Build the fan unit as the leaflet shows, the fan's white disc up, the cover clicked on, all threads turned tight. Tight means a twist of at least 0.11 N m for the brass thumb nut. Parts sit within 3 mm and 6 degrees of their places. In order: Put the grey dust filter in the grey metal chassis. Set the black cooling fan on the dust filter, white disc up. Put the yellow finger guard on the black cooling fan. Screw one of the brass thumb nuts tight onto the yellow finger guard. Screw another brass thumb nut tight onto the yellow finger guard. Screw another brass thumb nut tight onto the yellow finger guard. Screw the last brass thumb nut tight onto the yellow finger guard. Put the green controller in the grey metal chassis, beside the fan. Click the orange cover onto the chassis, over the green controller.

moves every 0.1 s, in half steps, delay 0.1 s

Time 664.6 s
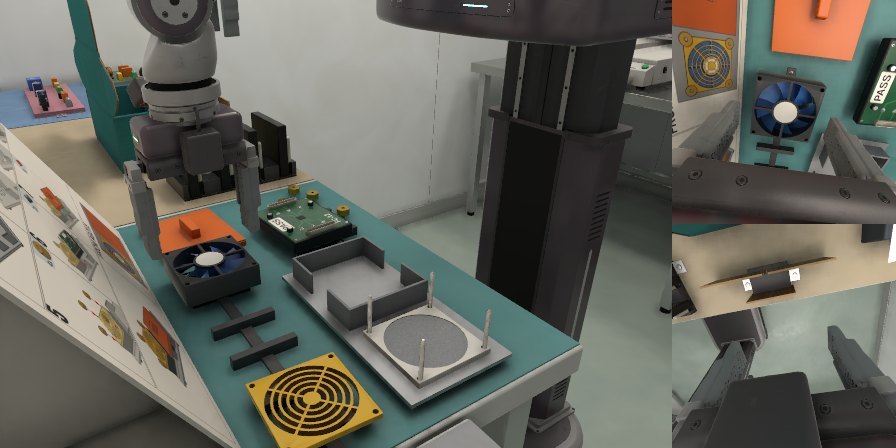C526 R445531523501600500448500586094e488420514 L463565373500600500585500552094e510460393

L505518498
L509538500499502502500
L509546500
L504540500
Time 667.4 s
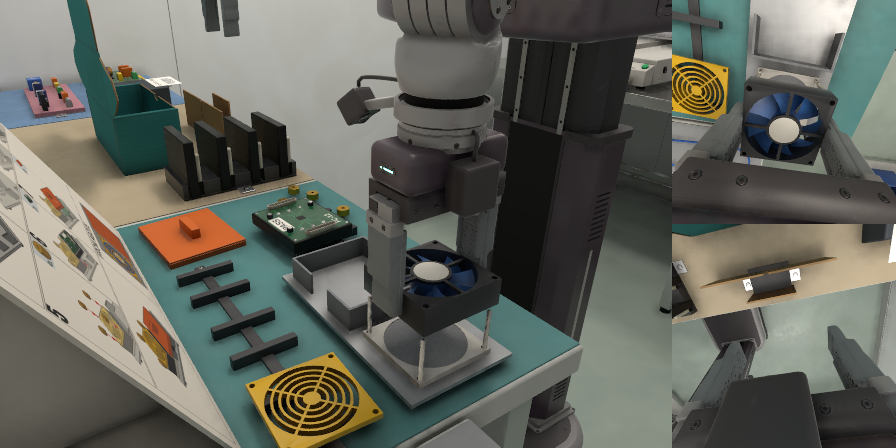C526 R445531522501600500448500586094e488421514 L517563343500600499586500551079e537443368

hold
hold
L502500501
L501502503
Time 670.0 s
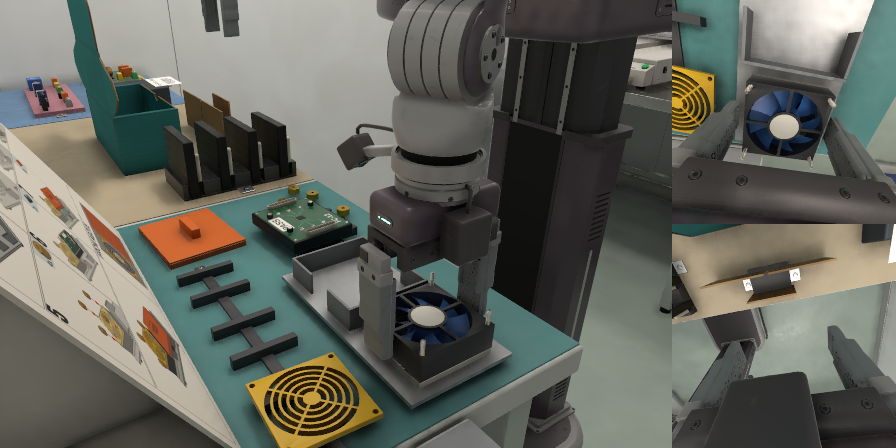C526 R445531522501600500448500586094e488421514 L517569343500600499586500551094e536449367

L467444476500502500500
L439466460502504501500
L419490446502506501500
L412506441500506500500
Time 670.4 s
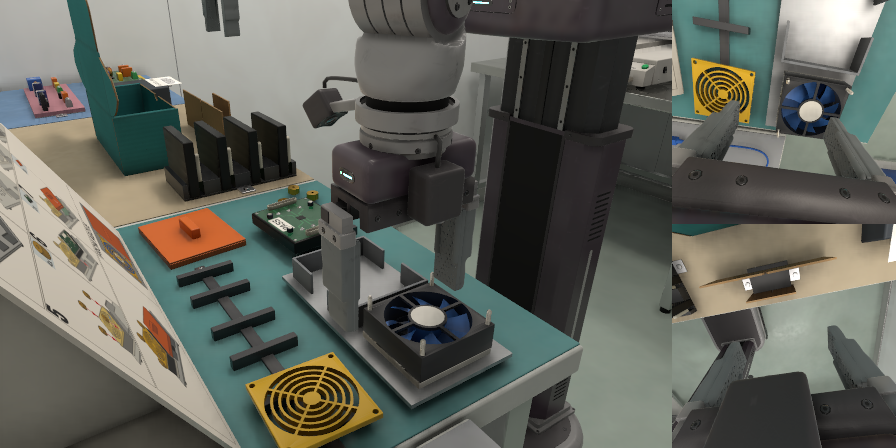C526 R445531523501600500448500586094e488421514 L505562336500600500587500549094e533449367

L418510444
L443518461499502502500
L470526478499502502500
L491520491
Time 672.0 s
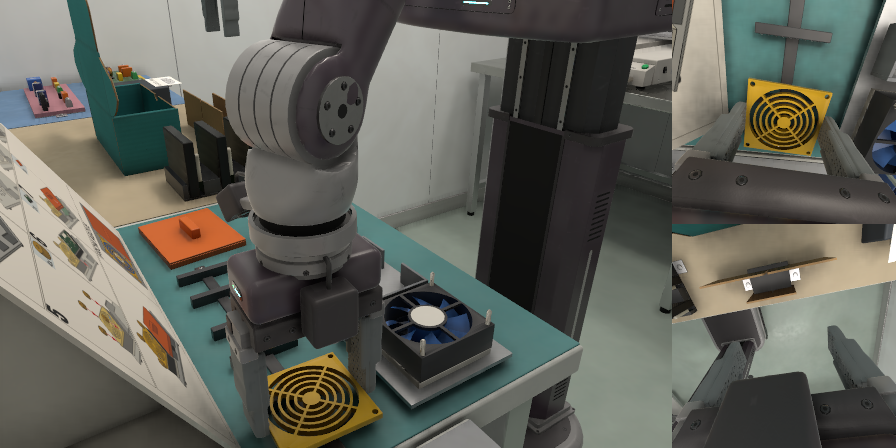C526 R445531523501600500448500586094e488420514 L492577327499600500589501546079e527472364

hold
L502500501500500500495
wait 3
L504476502
L506450505
L520434513500498500500
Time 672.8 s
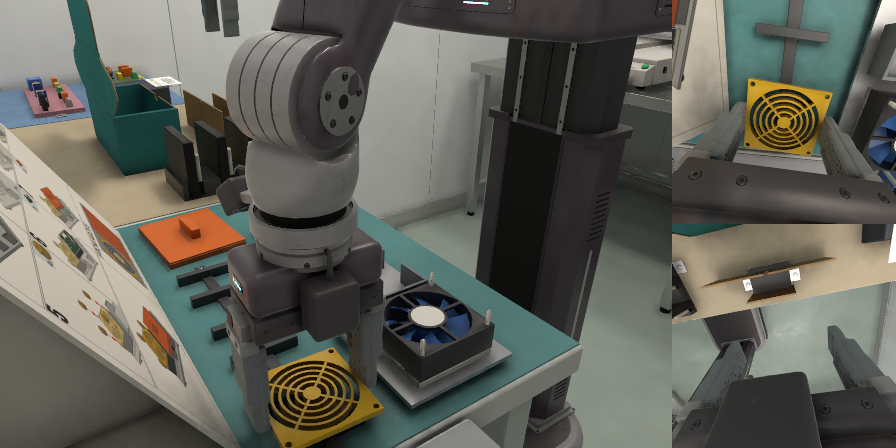C526 R445531522501600500448500586094e488421514 L492572327499600500589501546079e528467365

L539434526
L562446543500496500500
L582464556501494498500
L591478561501494498500
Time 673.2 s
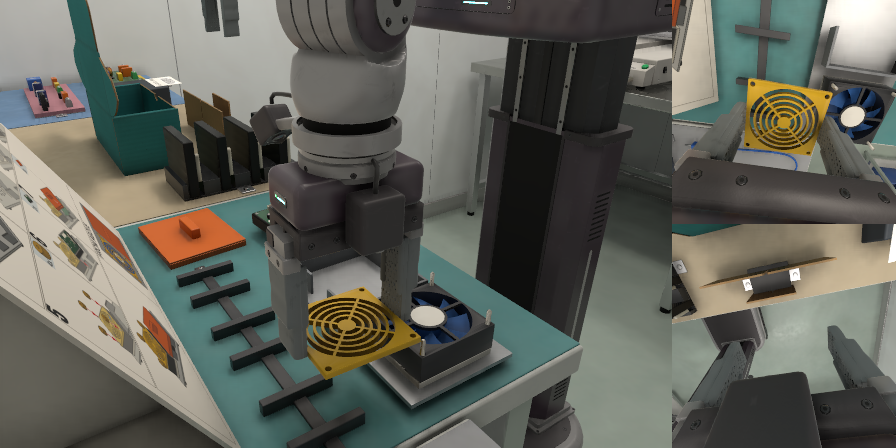C526 R445531523501600500448500586094e488421514 L504562335499600499587502549079e533449368

L586486558501496498500
L563506541
L533522524501498498500
L514520508
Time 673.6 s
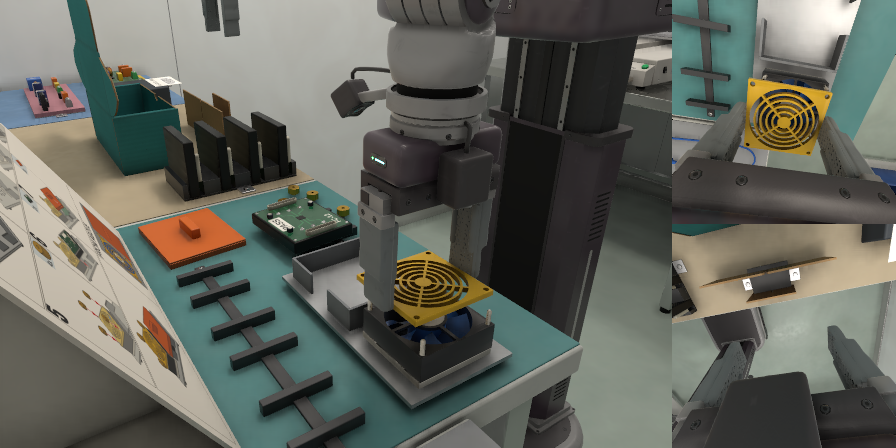C526 R445531523501600500448500586094e488421514 L517562344500600499586501551079e537443369

L504508502
hold
hold
L504500502502500501500
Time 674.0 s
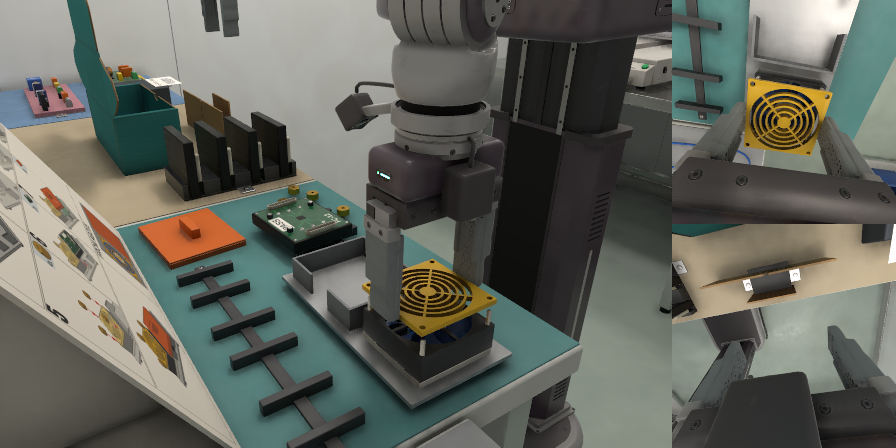C526 R445531523501600500448500586094e488421514 L517564344500600499586501551079e537444369

L504504502
L504506502
L502508501
L502510501
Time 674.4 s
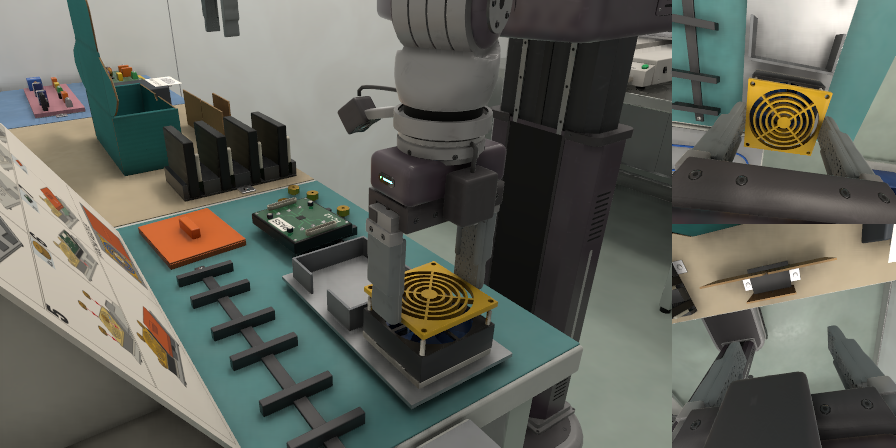C526 R445531523501600500448500586094e488421514 L517565344500600500586500551079e537445368

L502512501
hold
hold
hold
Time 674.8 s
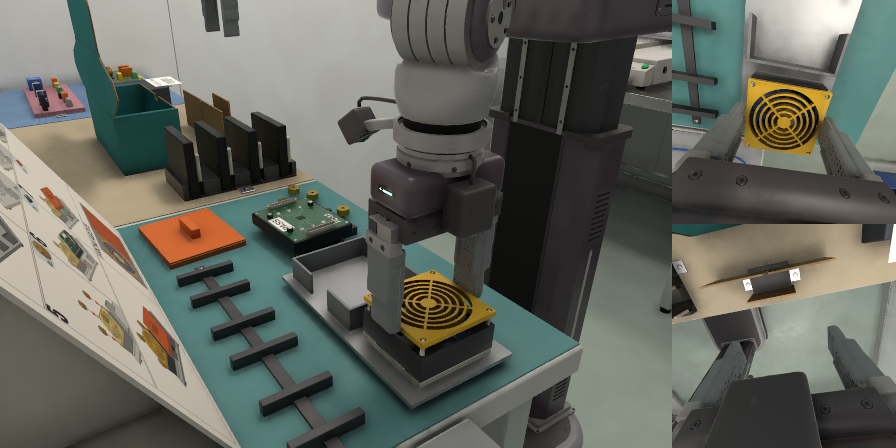C526 R445531523501600500448500586094e488421514 L517567344500600500586500551079e537447368

L502504501
L502510501
L502510501
L502506501500500500515
hold
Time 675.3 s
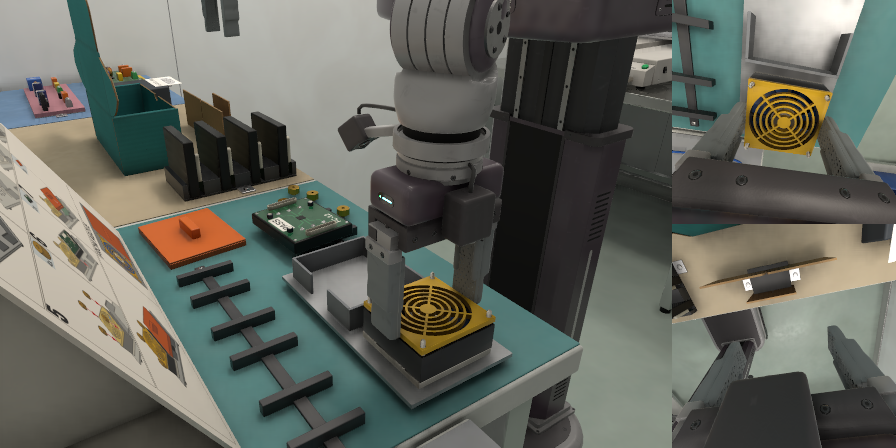C526 R445531523501600500448500586094e488421514 L517569344500600500586500551079e536448367

hold
hold
hold
hold
L500478504
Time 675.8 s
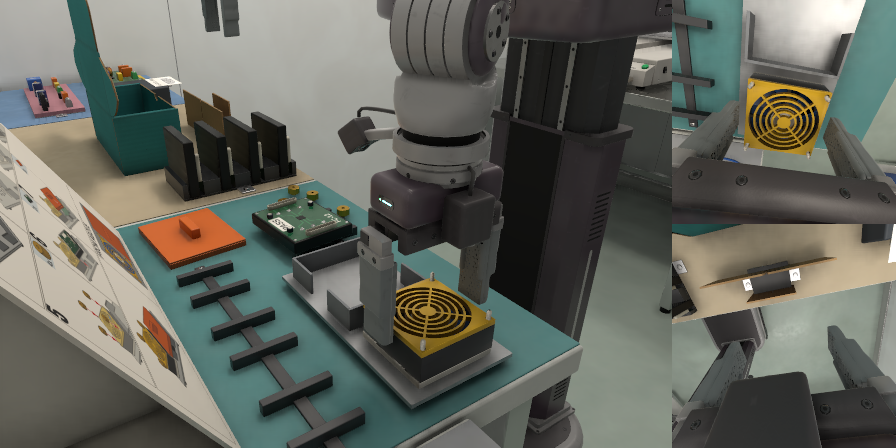C526 R445531523501600500448500586094e488421514 L517569344500600500586500551094e536448367

L498458514500500500460
L487454538500500500460
L477468566500500500460
L468486586500500500476
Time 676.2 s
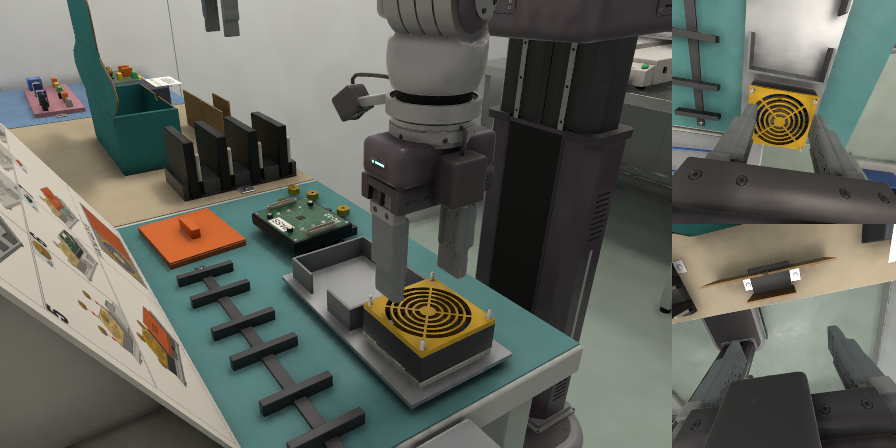C526 R445531523501600500448500586094e488421514 L514561351500600499586501551049e535441373

L463498597
L461504601502498501500
L463506602
L463506602
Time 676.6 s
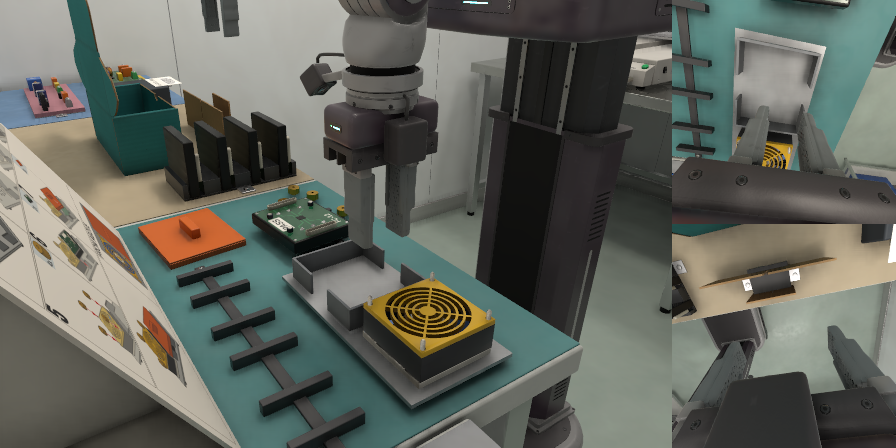C526 R445531523501600500448500586094e488421514 L506562371500600500585500552034e527439385

L463504602
L465504603
L463504602
L461506601
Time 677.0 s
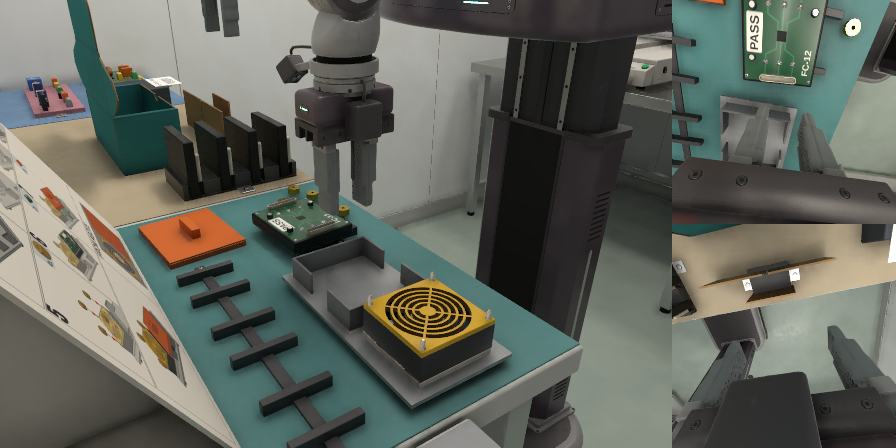C526 R445531523501600500448500586094e488421514 L499563393500600500585500552034e519439400

L462506599
L462506599
L463504602502498501500
L461504601
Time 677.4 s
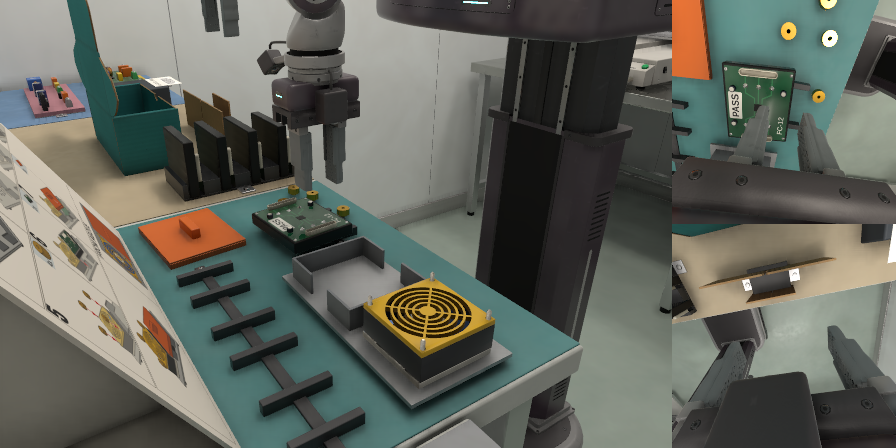C526 R445531523501600500448500586094e488421514 L490564413500600500585500553034e514441416

L464506600
L463506597
L467508588
L477516562
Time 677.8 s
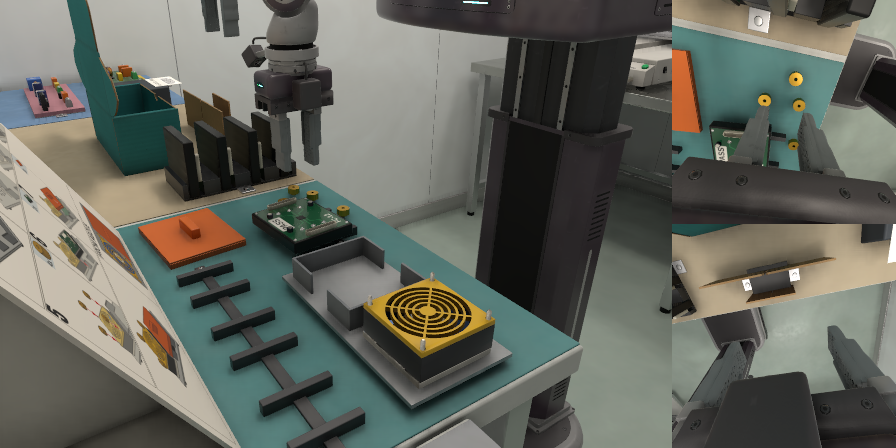C526 R445531523501600500448500586094e488421514 L483566433500600500585500553034e511444430

L490526533
L497520512
hold
hold
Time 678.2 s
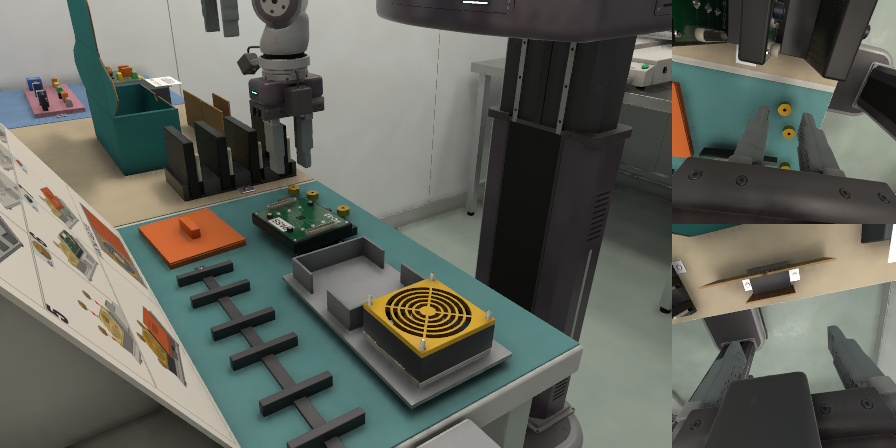C526 R445531523501600500448500586094e488420514 L481570438500600500585500553034e510448433

L502498501500500500500
hold
hold
L503518497
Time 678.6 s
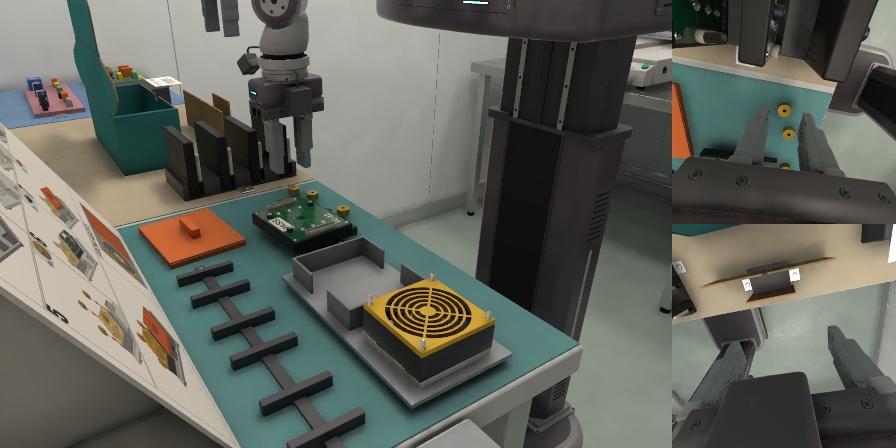C526 R445531523501600500448500586094e488421514 L481569438500600500585500553034e510448433

L506538496
L506544496
L505538498
L504524500
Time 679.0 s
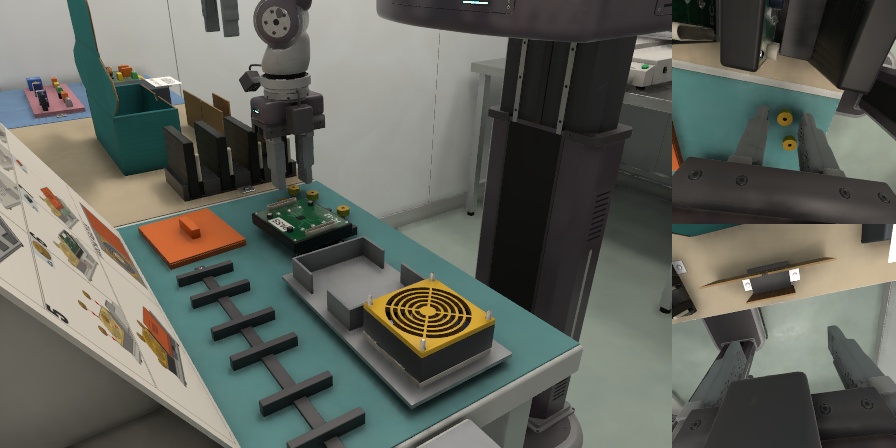C526 R445531523501600500448500586094e488421514 L482578437500600500585500553034e508455433

L503512499500500500476
hold
L503500499
hold
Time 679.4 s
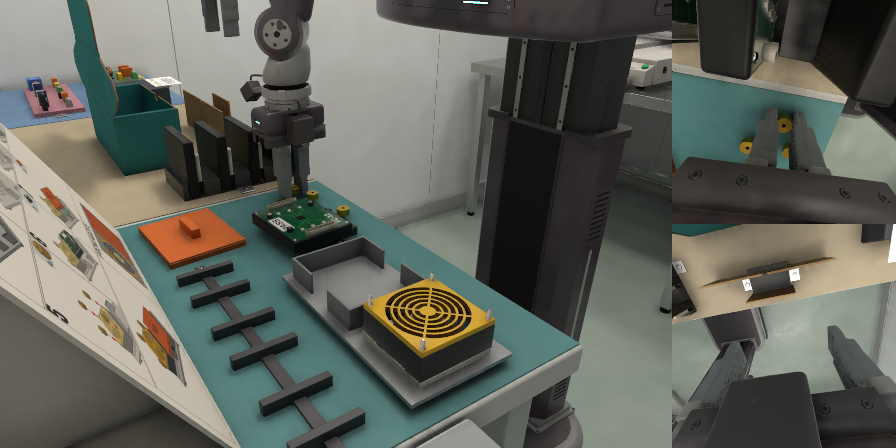C526 R445531523501600500448500586094e488420514 L482579437500600500585500553017e507457433

hold
L504478495500498500492
L509458489500494500500
L519450467500484500500
L530456443500472500500
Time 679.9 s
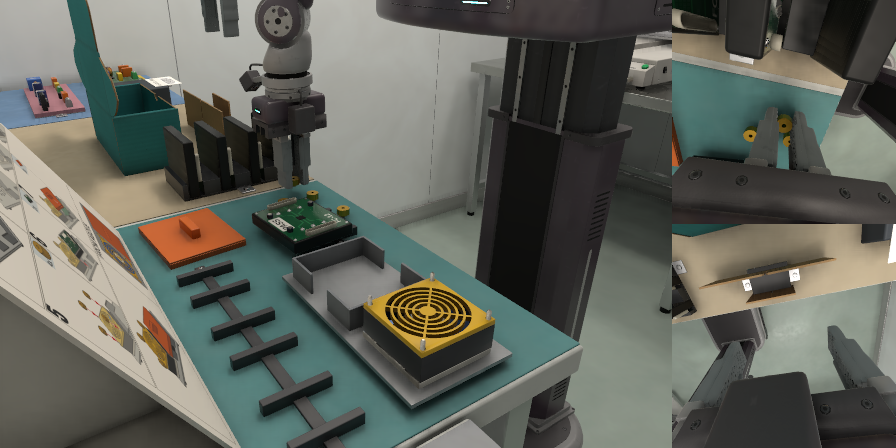C526 R445531523501600500448500586094e488421514 L483573434500600500582500557017e509451431

L540470421500462500500
L545482409500454500500
L549488406498452499500
L549488406498452499500
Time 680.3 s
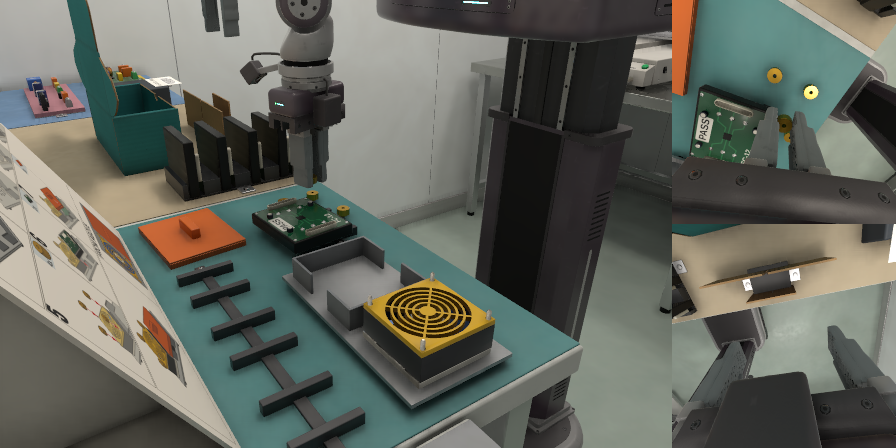C526 R445531523501600500448500586094e488421514 L491568417499600501561500579017e513444418

L550488404498452499500
L550488404498452499500
L550488404498452499500
L550488404498454499500
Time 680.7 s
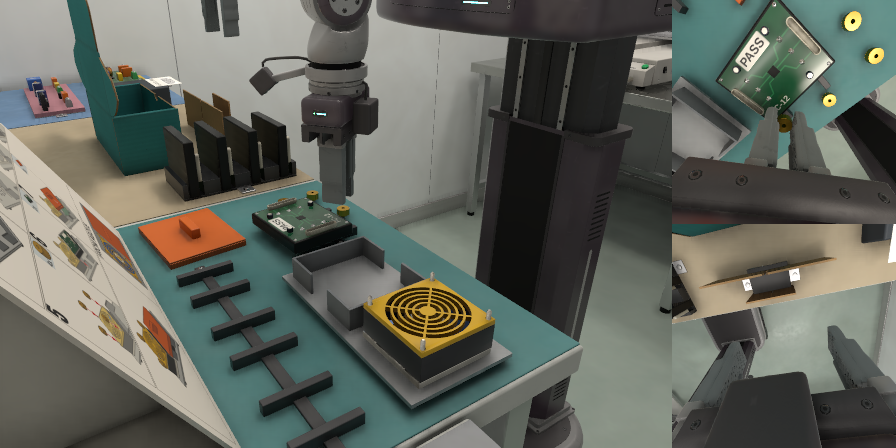C526 R445531523501600500448501586094e488421514 L501566397499600500531500595017e518441402

L548488403498454499500
L548488403500452500500
L550488404500452500500
L548488403498452499500
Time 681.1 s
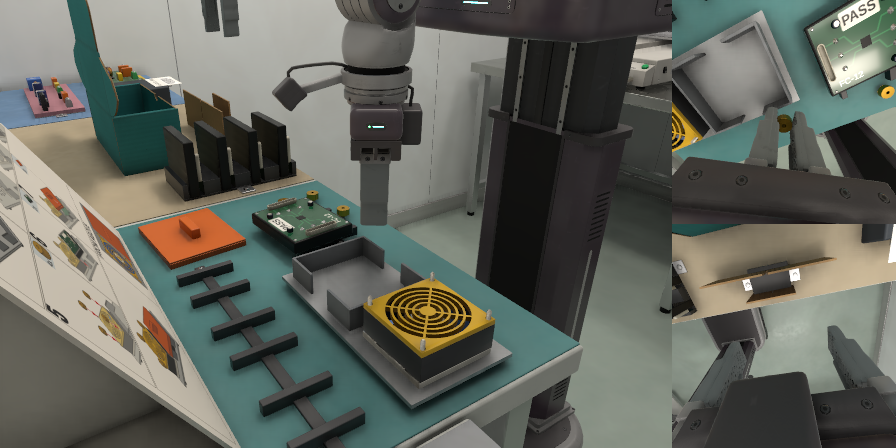C526 R445531523501600500448501586094e488421514 L511564378499600501497499600017e527439387

L549488401498452499500
L550488402498452499500
L550488404498452499500
L547490405498452499500
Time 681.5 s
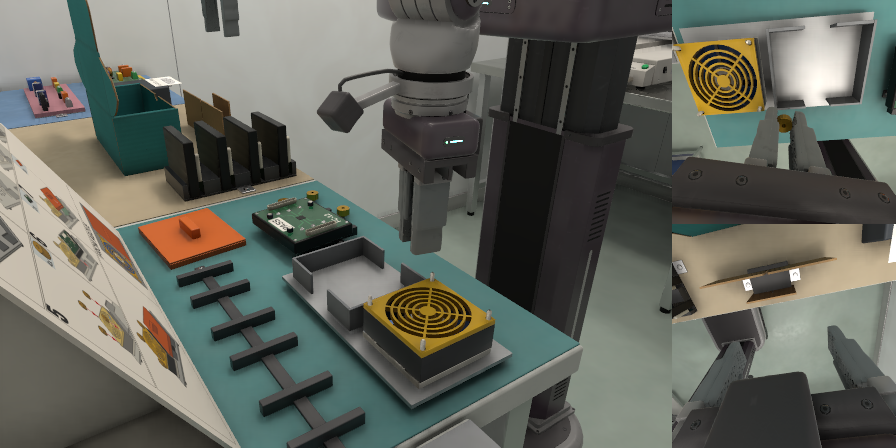C526 R445531523501600500448500586094e488421514 L520561358499600500464499593017e537438375

L545490409499454497500
L542492416499460497500
L531508440498472499500
L517520466498484499500
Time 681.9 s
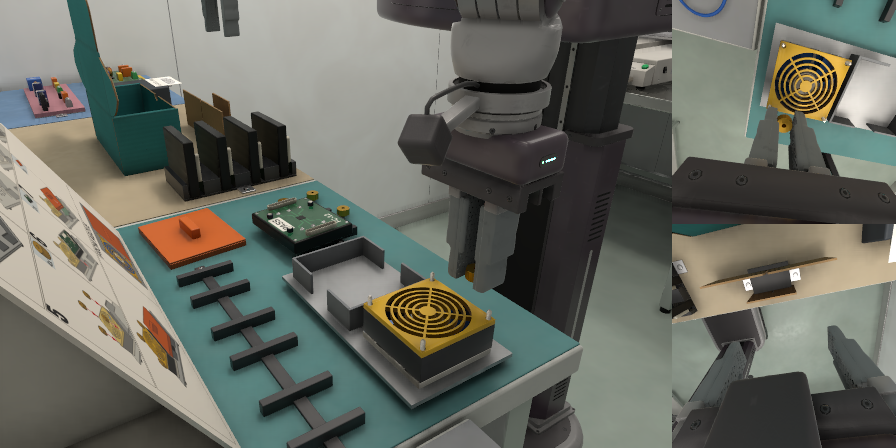C526 R445531522501600500448500586094e488421514 L528561341500600500440499580017e545441366

L508518488
hold
hold
hold
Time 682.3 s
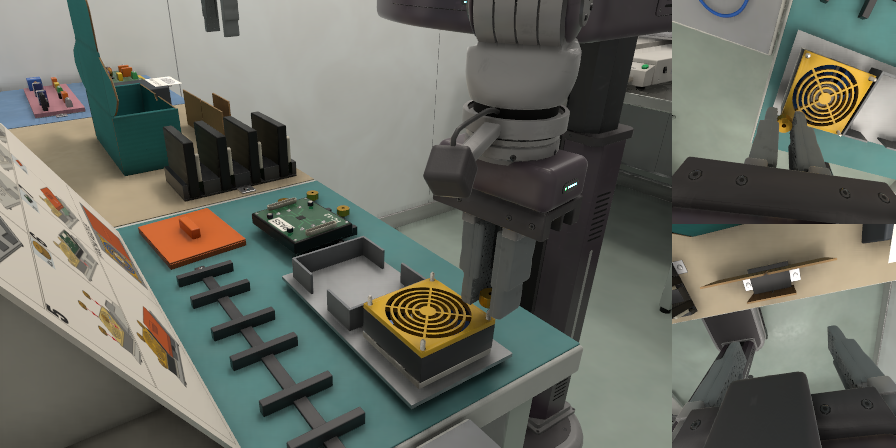C526 R445531523501600500448500586094e488421514 L529563340500600500437500578017e545443365

L502500501499500502500
L501504503
L504508506499500502500
L504510506
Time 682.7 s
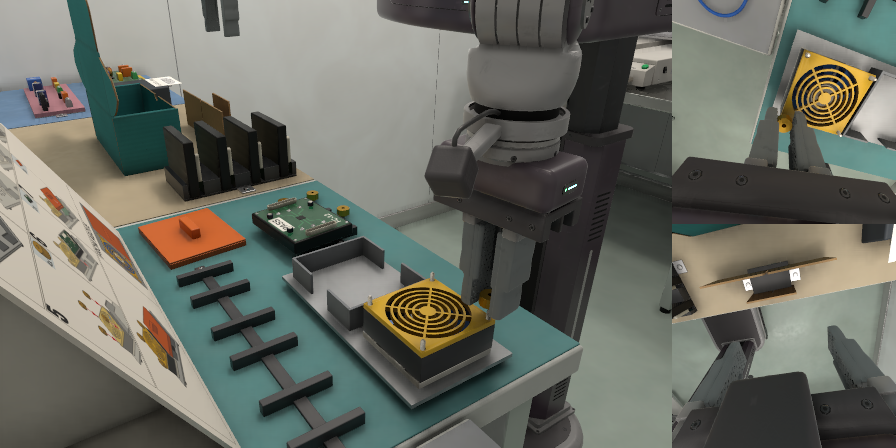C526 R445531523501600500448500586094e488421514 L529564340499600499437500578017e545443365

L503510503
L502512501
hold
hold
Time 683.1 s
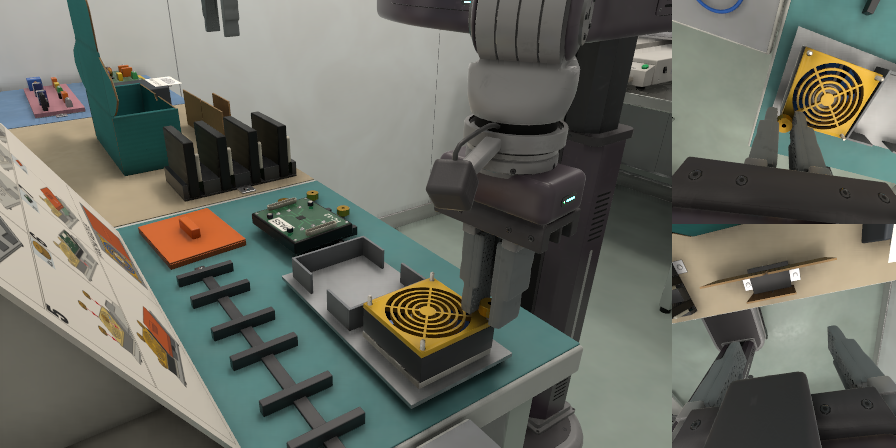C526 R445531523501600500448500586094e488421514 L529567340499600499437500578017e545445364

hold
L500500500499550502500
L500500500499600502500
L500500500500624500500
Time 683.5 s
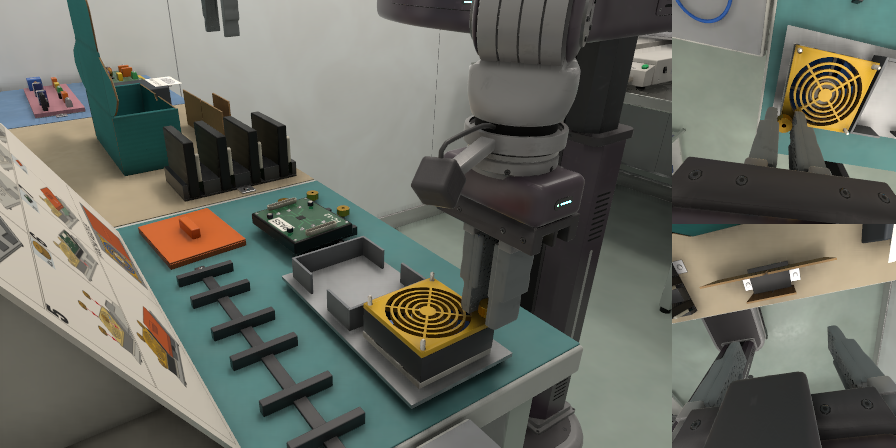C526 R445531523501600500448500586094e488421514 L529567340499600499467500594017e545445364

L500500500498624499500
L500500500497624501500
L500500500499624502500
L500500500499626502500
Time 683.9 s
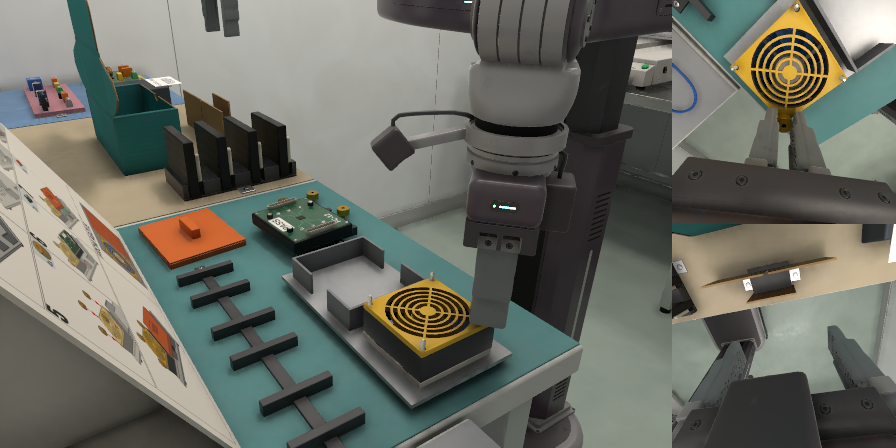C526 R445531523501600500448500586094e488421514 L529567341499600500552501585017e545445364

L501500498497626501500
L501500498497626501500
L501500498497624501500
L501500498497624501500
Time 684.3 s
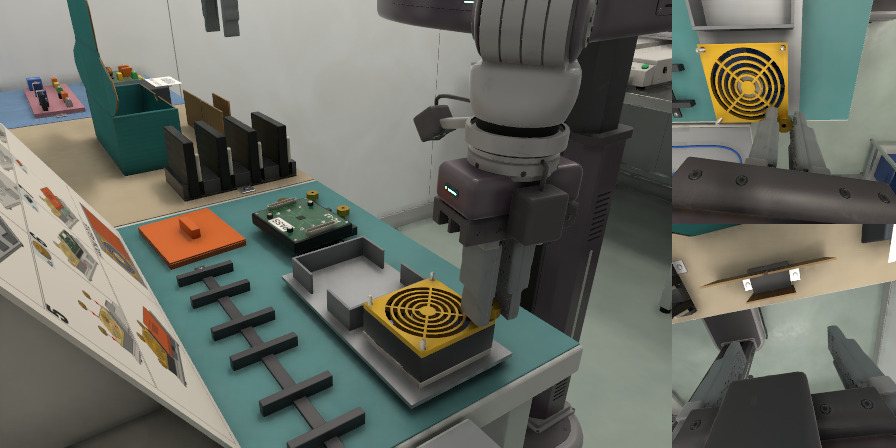C526 R445531523501600500448500586094e488421514 L529567341499600500599501512017e545446364

L501500498497624501500
L500500500497624501500
L500500500497626501500
L500500500497626501500
